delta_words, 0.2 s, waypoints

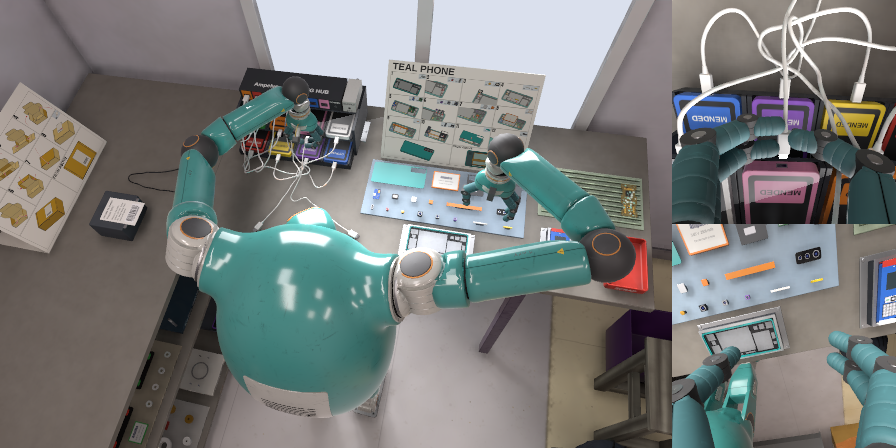R 270 1154 644, 0 100 -1, 92 0 -39, 85, tips 0 -51 146, 12 50 147, -12 50 147. L -209 1269 954, -3 100 0, -98 -3 22, 4, tips 0 12 129, 12 -7 130, -12 -11 131. Base. Camera 1348, -8 88 47, 100 9 0

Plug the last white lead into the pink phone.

R tipaway 0 close 1t500500499i500500500m500500500 L right 1 away 6 tipnear 1 cw 1 tipright 1 close 4t500487492i500511494m500511494
